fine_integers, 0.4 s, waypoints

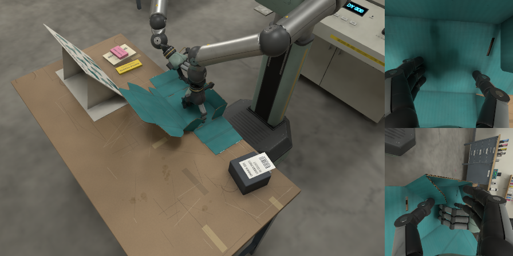R 481 -73 84, -21 79 -57, -14 55 82, 57, tips 0 -38 145, 23 36 146, 0 36 146, -23 36 147. L 561 42 20, 0 -1 -100, 9 100 -1, 96, tips 0 58 145, 23 -57 146, 0 -56 147, -23 -56 147. Base. Camera 1143 723 1053, -39 -47 -79, -78 63 1
48132,-7344,8388,3318,-26583,-13867,5657,0,-3826,14503,2303,3574,14628,0,3601,14638,-2303,3567,14658,56067,4204,1954,1375,31382,-127,9596,0,5813,14493,2303,-5718,14643,0,-5553,14665,-2303,-5574,14657,0,0,0

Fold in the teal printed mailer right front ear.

45877,-5077,7212,5761,-25409,-13179,5613,0,-3763,14501,2303,3648,14661,0,3673,14671,-2303,3642,14690,56025,4293,866,1358,31420,-41,9765,0,5701,14553,2303,-5669,14648,0,-5769,14737,-2303,-5617,14681,15,6,3
